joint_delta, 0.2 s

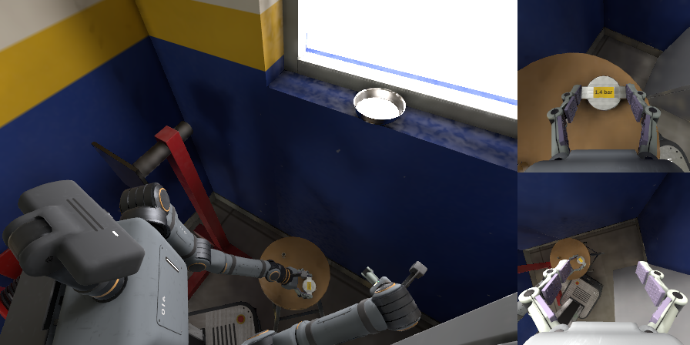R joints 46 -14 83 4 -108 162, 641 -60 1101, 32 29 -90, 50 -86 -11, 106. L joints 4 -6 47 29 -11 -44, 502 115 621, 65 -18 -74, -27 -96 0, 74. Torso joints 787. Camera 353 -207 1895, 3 61 -79, 98 -17 -10

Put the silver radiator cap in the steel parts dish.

R500500499500500500500 L501500498499500501490
